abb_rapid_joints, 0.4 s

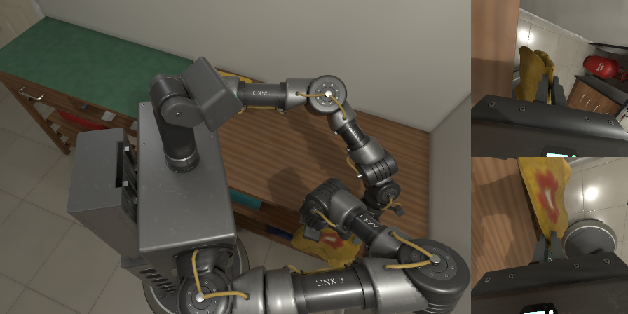R joints 104 10 -113 131 -67 -18 58, 421 -80 72, 26 11 -96, -48 -85 -22, 8. L joints 100 -11 -125 65 -31 36 -25, 544 -142 70, -17 -43 -89, -44 -77 45, 8. Torso joints 699. Base. Camera 80 -319 942, 14 52 -84, 98 -18 4
T_ROB_R: MoveAbsJ [104.1,10.5,-112.6,130.6,-67.4,-18.2,58.0], vmax, fine, tool0;
T_ROB_R: g_MoveTo 7.8;
T_ROB_L: MoveAbsJ [100.3,-11.2,-124.9,65.0,-31.0,35.6,-24.6], vmax, fine, tool0;
T_ROB_L: g_MoveTo 7.6;
Set_torso [699.1];
Set_base [0.0,0.0,0.0];

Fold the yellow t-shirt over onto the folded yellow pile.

T_ROB_R: MoveAbsJ [102.2,9.2,-113.2,128.3,-67.1,-19.5,56.9], vmax, fine, tool0;
T_ROB_R: g_MoveTo 7.7;
T_ROB_L: MoveAbsJ [99.0,-10.6,-125.8,64.7,-30.5,35.2,-25.8], vmax, fine, tool0;
